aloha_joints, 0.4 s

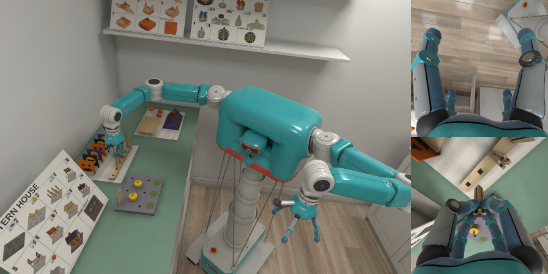R joints 61 74 -58 78 -90 87 71, 503 -484 136, 1 1 -100, -59 81 0, 7, tips 0 -10 122, 10 0 123, 0 11 122, -10 0 122. L joints 79 83 -58 118 -74 97 -35, 385 327 265, 0 0 -100, 0 -100 0, 126, tips 0 73 123, 73 0 123, 0 -73 123, -73 0 123. Torso joints 458. Base. Camera 996 384 934, -66 -48 -58, -64 76 10
[1.375, 1.445, -1.008, 2.058, -1.291, 1.694, -0.615, 1.00, 0.000, 0.073, 0.123, 0.073, 0.000, 0.123, 0.000, -0.073, 0.123, -0.073, 0.000, 0.123, 1.069, 1.294, -1.009, 1.363, -1.572, 1.523, 1.231, 0.05, 0.000, -0.010, 0.122, 0.010, 0.000, 0.123, 0.000, 0.011, 0.122, -0.010, 0.000, 0.122, 0.458, 0.000, 0.000, 0.000]

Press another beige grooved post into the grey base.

[1.375, 1.445, -1.008, 2.058, -1.291, 1.694, -0.615, 1.00, 0.000, 0.073, 0.123, 0.073, 0.000, 0.123, 0.000, -0.073, 0.123, -0.073, 0.000, 0.123, 1.177, 1.140, -1.026, 1.420, -1.610, 1.592, 1.451, 0.00, 0.000, 0.017, 0.100, -0.029, 0.000, 0.084, 0.000, -0.025, 0.087, 0.026, 0.000, 0.087, 0.458, 0.000, 0.000, 0.000]
